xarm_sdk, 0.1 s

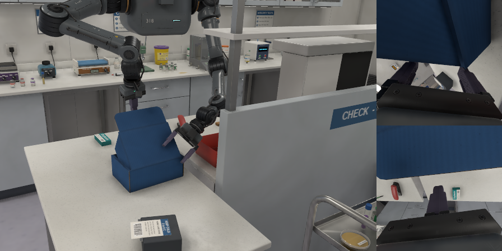R 267 -219 254, -30 13 -95, 10 -98 -16, 0. L 475 -122 122, 19 -79 -58, 48 59 -65, 90. Base. Camera 1613 -672 725, -82 44 -36, 46 89 3
right.set_servo_cartesian([266.6, -219.1, 254.3, -170.2, 16.2, 8.7])
right.set_gripper_position(0)
left.set_servo_cartesian([474.8, -122.4, 121.9, -131.5, 29.6, 170.1])
left.set_gripper_position(812)
base.move(0.0, 0.0, 0.0)

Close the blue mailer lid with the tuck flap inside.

right.set_servo_cartesian([278.2, -200.9, 274.7, -172.6, 25.3, 8.4])
left.set_servo_cartesian([474.3, -122.4, 121.6, -131.6, 29.6, 170.0])
base.move(0.0, 0.1, 0.0)
